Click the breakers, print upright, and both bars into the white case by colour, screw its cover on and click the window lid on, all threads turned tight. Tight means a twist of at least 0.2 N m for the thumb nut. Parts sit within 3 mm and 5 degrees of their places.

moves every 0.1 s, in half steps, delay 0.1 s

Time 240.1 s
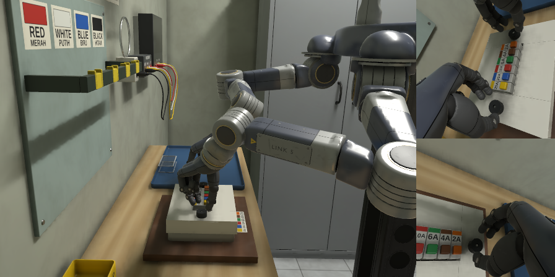C515 R500590483500600500409500541031t515524624i524570625m506570625r490541562l478539555e522533550 L499590441500600500565500424032t516476624i523430626m506430625r490460561l479461555e577548376

R501488502r500500502 L503488501500494500500r500500502
Rr500500502l500500503 L501496502t499500500r500500502l500500503
Lr500500502
Lr500500502
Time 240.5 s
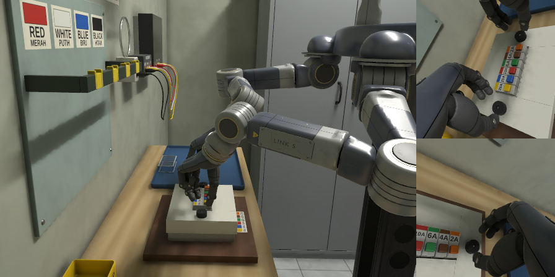C515 R500588483501600501407500537032t515524624i523570625m506570625r490541566l478540559e521531551 L499588441500600501569500427031t515476625i524430626m506430625r490460564l478461558e577547376

R503500503498496501500t500502500i500498500m500498500 Lt500499500m500501500r500500502l501500501
R503500503498490501500t501506499i500496499m500496499r500500498l501500499 L503498501498502501500
R502500504500482500500t500501500i500498500m500499500r500499500l501500500 L503500503498506501500
R501500502500470500500t500499501i500501500m500501500 L503500503500510500500
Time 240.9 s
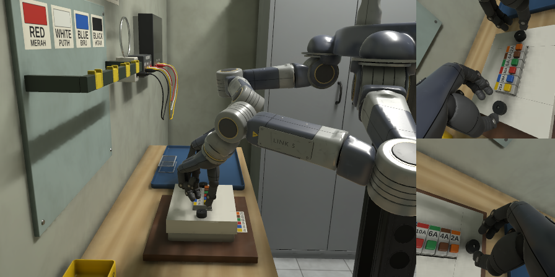C515 R500588484500600500405500532026t515527624i523567625m506568625r490540565l479539559e521532553 L499588441500600500568500426030t515476624i524430626m506431625r490460566l479461560e577546376

R503500501500460500500r500500501l500500501e503490536 L501500502500510500500
R502500504500454500500 L501502502500512500500
R502502504500448500500 L503502503500514500500
R503502503498444501500e510488559 L503502503500516500500
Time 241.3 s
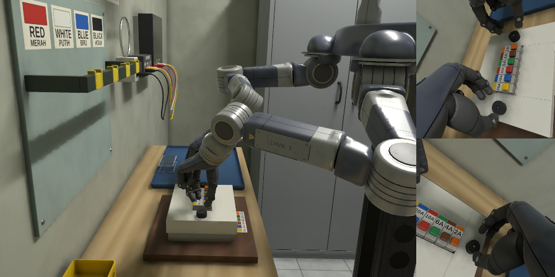C515 R499588484500600501400500501030t515525625i523569625m506569625r490540566l479539559e522530560 L499588441500600500561500421030t515475624i524430626m506431625r490460566l479461560e576547376

R503500503498446501500 L501500502500516500500
R502502504500448500500 L501500502500514500500
R502502504500452500500 L503502501500512500500
R502500504498458501500e512492534 L503502501500512500500
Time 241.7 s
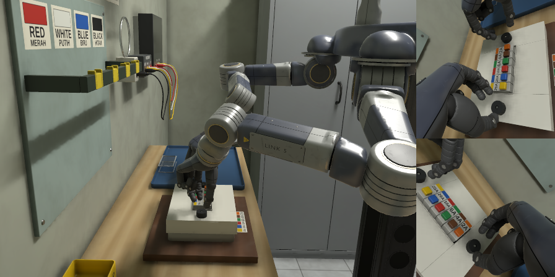C515 R500589484500600501408500460030t515525625i523569625m506569625r490540566l479539559e525528572 L499589441500600500551500414030t515475624i524430626m506431625r490460566l479461560e575547377

R503500501498466501500 L503500501500510500500
R503500501500476500500 L501498502500506500500
R502504504500488500500 L501504502
R502512504500496500500 L503512501
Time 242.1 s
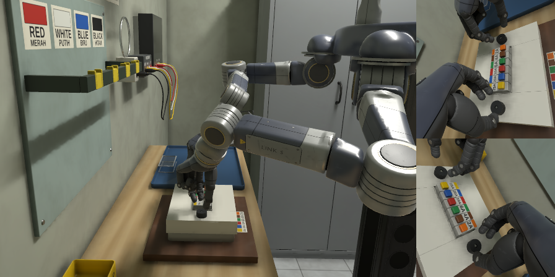C515 R500589484500600500420500440030t515525625i523569625m506569625r490540566l479539559e527527578 L499589441500600500546500411030t515475624i524430626m506431625r490460566l479461560e574548377

R503520501 L503518501
R503522501 L503520501
R503518501 L503520503
R503514501 L501516502
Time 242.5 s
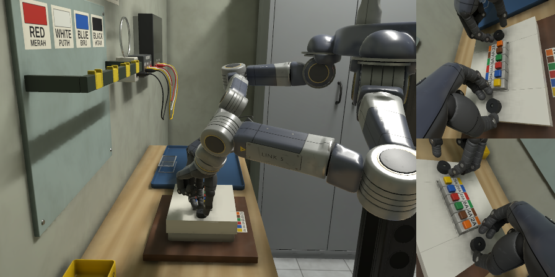C515 R500594484500600500420500440030t515525625i523569625m506569625r490540566l479539559e527529578 L499594441500600500546500411030t515475624i524430626m506431625r490460566l479461560e574550378

R501510502 L501510502e497500499
R501506502 L503506503
R501504502 L503502503i500499500
hold
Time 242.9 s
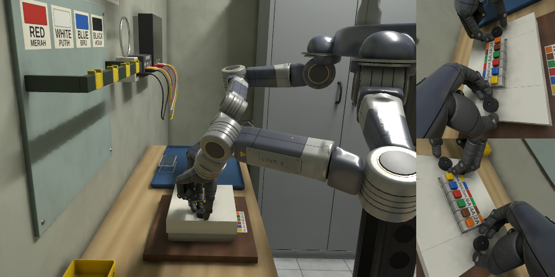C515 R500596484500600500420500440030t515525625i523569625m506569625r490540566l479539559e527531578 L499596441500600500546500411029t515475624i524432625m506431625r490460566l479461560e575551378

Li500498500
R503498503
hold
Rt500507500i500492500m500495500 L501500502498502501500t500495500i500507500m500508500
Ri500490500 Li501508500m500510500
Rt500507500i500495500m500495500 Lt500495500i500504500m500505500
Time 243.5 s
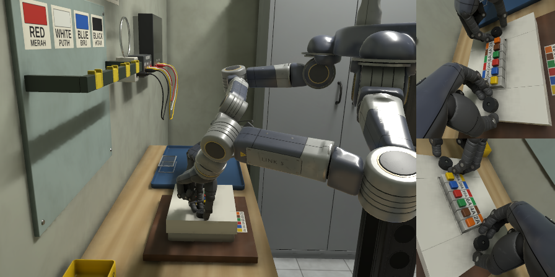C515 R500596484500600500420500440027t515526625i524568625m506568625r490540566l479539559e527531578 L499596441500600500546500411027t515475624i523433625m506432625r490460566l479461560e574551378

R503498501500502500500t500502500i500500499m500495500 L503498501t500498500i500499500m500499500
Rt500501499m500495500e498494494 L504498500500502500500t501488497i499505499m500505498r500500499l500500499
Rt501513496i499491498m500495498r500500499l500500499 Lt502476491i498512496m499512495r500500497l500500497
R503500501500502500500t502523492i498486497m500492495r500500497l500500497 L501498502500502500500t503468486i497518493m499517492
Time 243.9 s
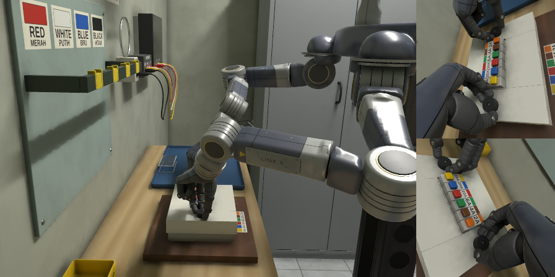C515 R500596484500600501420500441020t515530625i524565625m506564626r490540566l479539559e527531578 L499596441500600500545500411020t515471624i524436625m506436625r490460566l479461560e574550378

Rt502525492m500491495l501500497 Lt503470487r500500497l501500497
R503498501498504501500t502523492i498488496r500500497 L501498502500504500500t503469487i498518494m499516493r500500497l501499497
R501498502498506501500t503522492r500500497l501501498 L501498502500506500500i498517494
R501498502500512500500t503520493i498489496l500500498 Lt502469487r500500497l500500498
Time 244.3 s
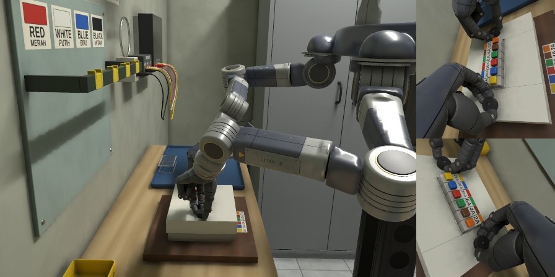C515 R500596484500600500418500442016t514532624i524562626m506563625r490540563l479539557e527531577 L499596441500600500543500410016t516469624i524438625m506438625r490460562l479461556e574550378

R501498502500522500500t503519494i498490497m500492497r500500497l500500498 L503498501500502500500t501471488i497515495m501513494r500500497l500500498
R503498501500530500500r500500497l500500498 Lt501473489m501512494l500500498
R503498501500532500500t504518494m500493497l500501498e491506475 Lt501475490i497514495r500499498l500499498
R501498502500530500500i498491497r500501497l500501498 Lt500476491m500511495
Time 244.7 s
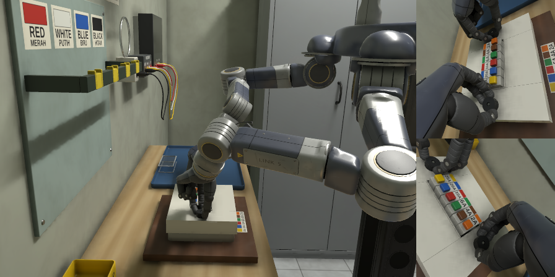C515 R500596484500600500410500456017t514531624i524562626m506564625r490540560l479540554e526533575 L499596441500600500541500409016t517469624i524438626m505439625r490460559l479460553e574551378

R501498502501528502500l500501498 Lt499477491i498513495r500499499l500499499
R501498502501528502500t505520493i498490497m499491496 Lt499478492r499499499l500499499
R501498502500528500500t506522493i498489497m499490496r499501499l500501499 Lm500510495
R501498502500528500500t506523492i498489496e494502470 Lm500511495r500499499
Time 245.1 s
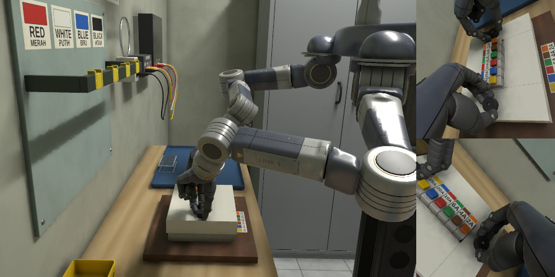C515 R500596484500600500403500476017t513531624i524562626m507564625r491541557l478541551e525535569 L499596441500600500541500409016t516469624i524438625m505439625r490459557l478459552e574551378

R502498504500526500500r499502499 Lt499477492r500499499
R502498504500524500500t507522492
R501498502502524499500
R501498502502522499500
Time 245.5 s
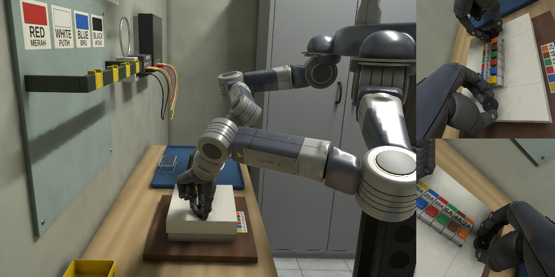C515 R500596484500600500400500496016t513531624i525561625m506564625r490542556l478542551e524536564 L499596441500600500541500409016t516469624i524438625m505439625r490458556l478458551e574551378

R503498503500520500500
R503498503500520500500t508523492 Lt499476491i497514495r500499500
R502498504501520502500
R502498504501520502500e498500479 Lm500512495
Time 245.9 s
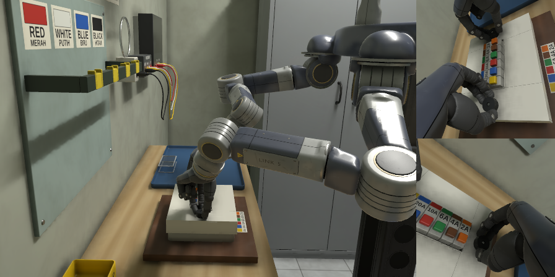C515 R500596484500600500401500512016t513532624i525561625m506564625r490543556l478542551e523538559 L499596441501600500541500409016t516469624i524438625m505439625r490458556l478458551e574550378

R502498504500518500500 Lt499475490
R502498504500516500500t509523492m499489495 Lm500512494
R502498504500514500500
R502498504500514500500
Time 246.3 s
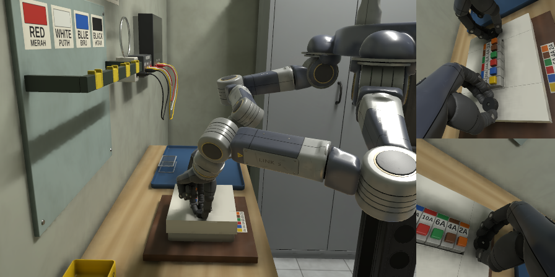C515 R500596484500600500403500525016t512532624i525561625m506564625r490543556l478542551e523538555 L499596441500600500541500409016t516469624i523437625m505439625r490457556l478458551e574550378

R502498504500512500500t511523491i497489496
R501498502500512500500
R501498502500510500500 Lt499474490i498516495m500513494
R502498504500508500500t512524491i497488496
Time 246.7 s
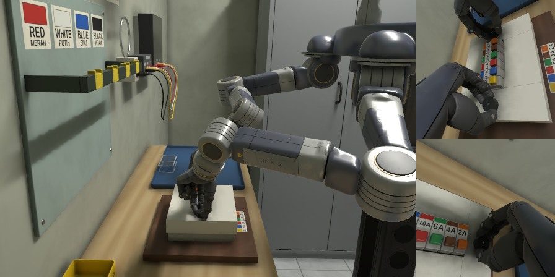C515 R500596484500600500406500533016t512532624i525561625m505563625r490543556l478542551e523539553 L499596441500600500541500409016t516469624i523437625m505438625r490457556l478458551e574551378

R502498504500506500500t512526490m500488495 Li498516494
Ri497487496 Lt498475490i498515494
hold
Lt498476491i498514495m500512495
Rt511525491m500489495
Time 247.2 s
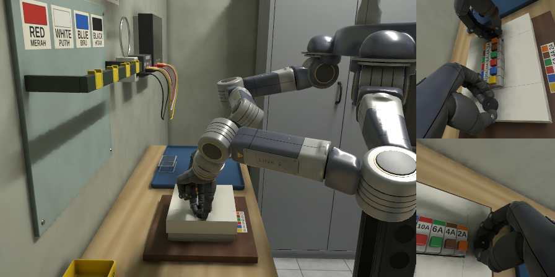C515 R500596484500600500407500537016t514531624i525561625m506563625r490543556l478542551e523540552 L499596441500600500541500409016t515469624i524438625m505438625r490457556l478458551e574551378

hold
R502498504500508500500t511523492i496489496
R502498504500518500500m500490496
R503498503500524500500t511522492e500500474
R503498503500526500500 Li497514495
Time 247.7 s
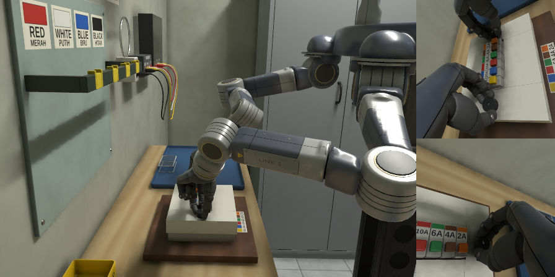C515 R500596483500600500410500544016t515531624i524561625m506564625r490543556l478542551e523540550 L499596441500600500541500409016t515469624i525438625m506438625r490457556l478458551e574551378

R503498503500524500500 Lt500477492
R504498505500522500500
R504498505500522500500
R503498503502520499500
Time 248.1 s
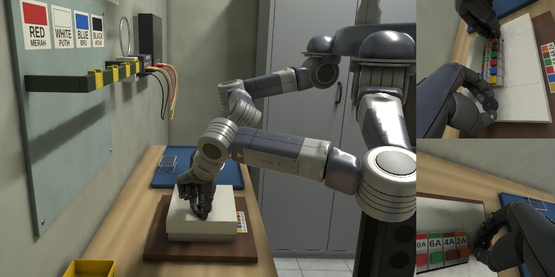C515 R499596483500600500419500559016t515531624i524561626m506564625r490543556l478542551e523541546 L499596441501600500541500409016t515470624i524438625m506439625r490457556l478458551e574551378

R504498505502518499500e500496480
R504498505500516500500
R504498505500514500500e499492487
R504498505500512500500e497484488
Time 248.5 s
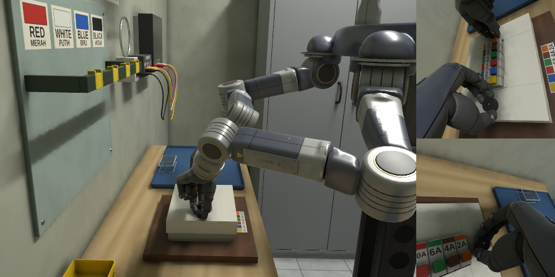C515 R499596483500600500427500568016t514531624i524561625m507564625r490543556l478542551e524541543 L499596441501600500541500409016t515470624i524438625m506439625r490457556l478458551e574550378

R504498505500510500500
R504498505499508498500t512522492i498490496m499488495e497486493
R504498505499506498500e497486493
hold
